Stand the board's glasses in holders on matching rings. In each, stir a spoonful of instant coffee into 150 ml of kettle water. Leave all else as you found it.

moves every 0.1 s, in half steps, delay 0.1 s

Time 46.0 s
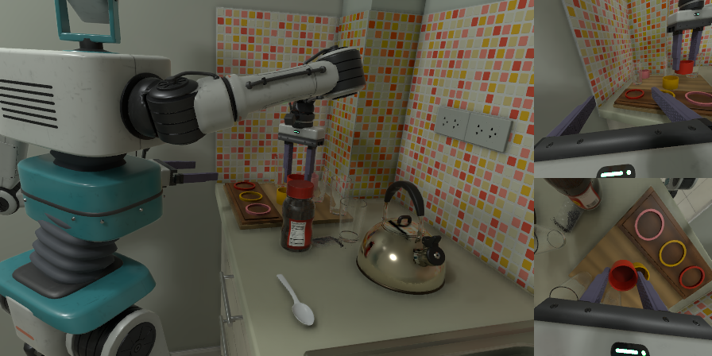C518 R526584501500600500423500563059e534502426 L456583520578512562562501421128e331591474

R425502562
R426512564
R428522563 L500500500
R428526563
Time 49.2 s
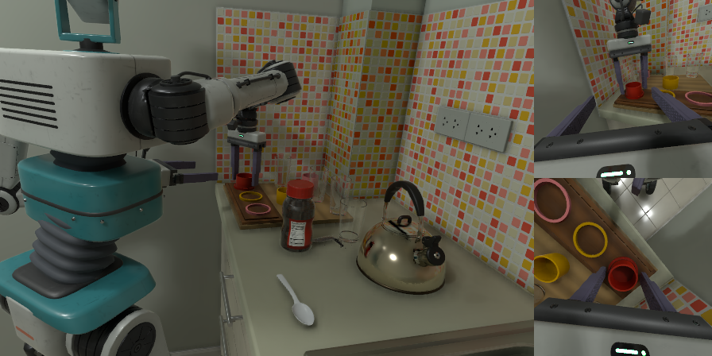C518 R487596534500600500422500563078e508510464 L456583520578513561562500421128e330591474

hold
hold
hold
R500490500
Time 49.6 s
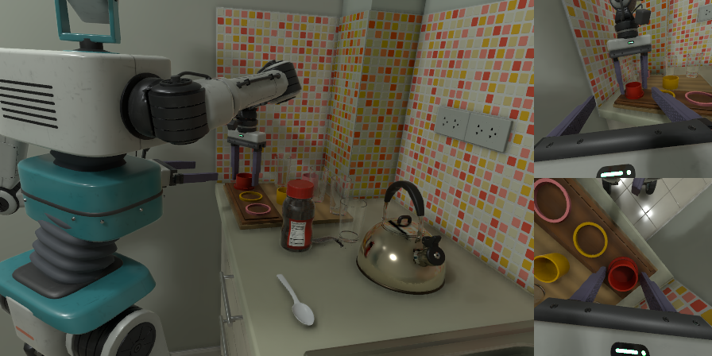C518 R487596534500600500422500563078e508510464 L456583520578513561562500421128e330591474

R502478499500500500506
R510464492
R522454483
R537452473
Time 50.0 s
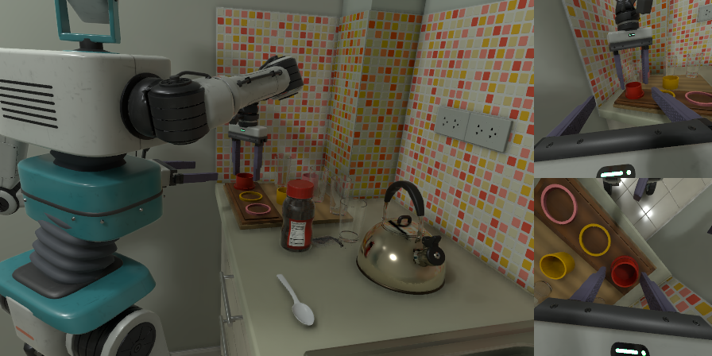C518 R489590532500600500422500563081e509507463 L456583520578512561562500421128e330591474

R551458464
R564476455
R572494447
R573510445e546496445
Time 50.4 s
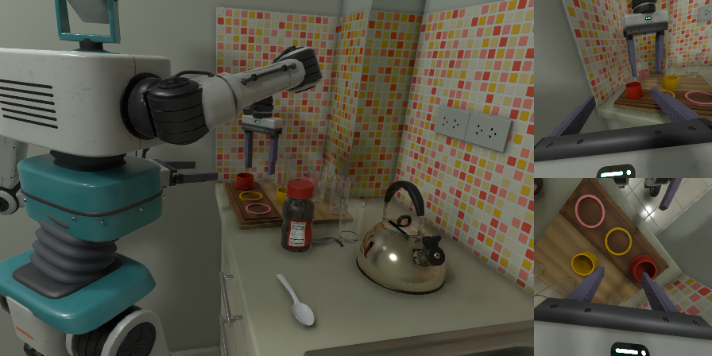C518 R501583524500600500422500563084e518502453 L456583520578512561562500421128e330591474

R572518447e540500447
R566520454
R554518461
R538512471
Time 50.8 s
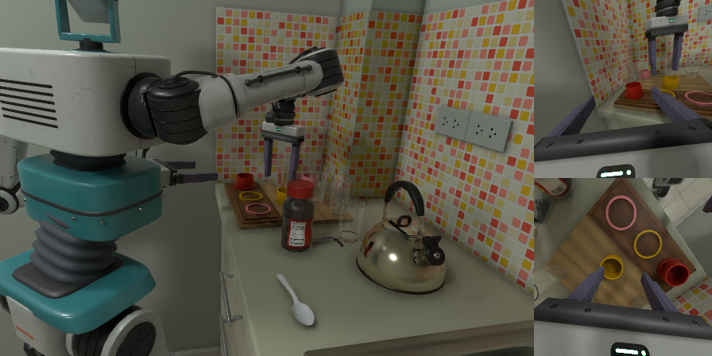C518 R517587513499600500422499563084e527502441 L456583520578513561562501421128e330591474

R523506483
R511502494
hold
R500500500
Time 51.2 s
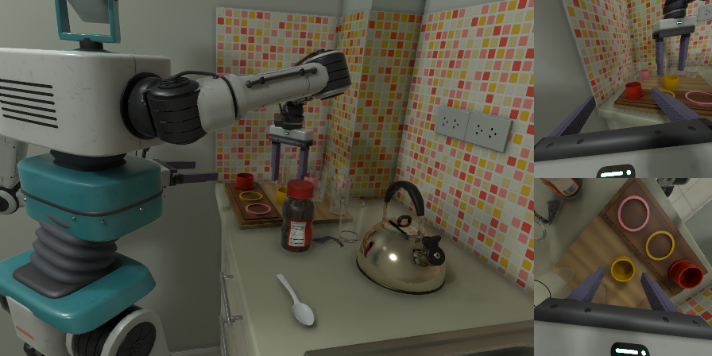C518 R521588510499600500422500563084e530504437 L456583520578513561562501421128e330591474

hold
hold
hold
hold
